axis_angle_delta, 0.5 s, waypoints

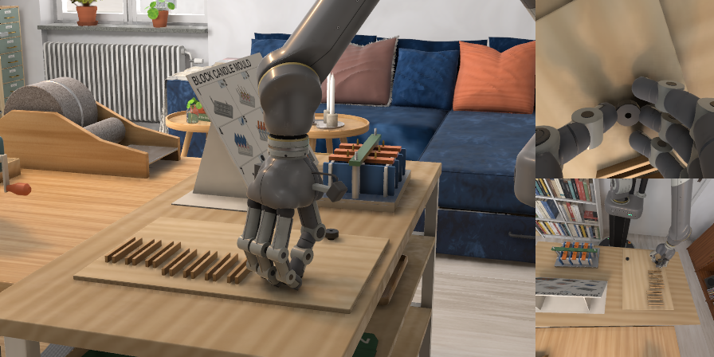R 455 347 812, 0 0 -100, 34 94 0, 20, tips 0 -20 174, 30 15 176, 0 24 178, -30 16 177. Camera -26 1428 1264, 41 -87 -26, -90 -43 -1

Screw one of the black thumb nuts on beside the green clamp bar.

position: 0.3 -3.2 4.7; rotation: 0.04 0.04 1.00 4.9; gripper: 0.4; thumb: 0.0 1.0 -0.3; index: 0.0 -0.6 -0.2; middle: 0.0 -1.3 -0.3; ring: 0.0 -0.6 -0.2
